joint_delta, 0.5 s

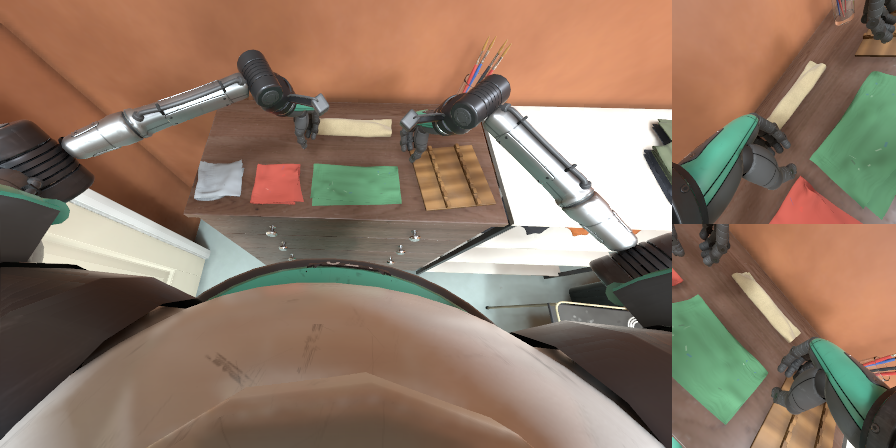R joints 33 42 -44 110 39 -73 28, 470 -140 263, -11 -2 -99, 94 33 -11, 24, tips 15 28 124, 21 67 125, 4 67 125, -12 67 121, -27 68 109. L joints 55 47 -69 105 47 -64 40, 489 123 261, -12 2 -99, -94 32 12, 24, tips 15 -27 124, 21 -66 125, 4 -66 125, -12 -66 122, -27 -68 109. Torso joints 355. Base. Head 6 66. Camera 72 6 719, 38 4 -93, 10 -100 0

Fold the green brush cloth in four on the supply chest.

R444581523596539562452499t500499500i500500501m500500500r500500500l500500500 L495547506538540564396499t500500500i500500500m500500500r500500500l500500500 B500500500
